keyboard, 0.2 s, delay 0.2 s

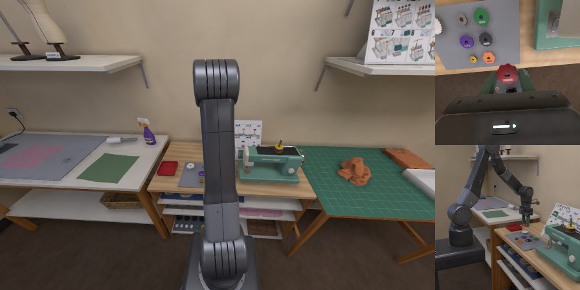R 37 599 585, 0 100 -1, 100 0 -6, 47. Base. Camera 776, 0 61 79, 100 0 0

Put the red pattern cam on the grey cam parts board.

> f47 x4
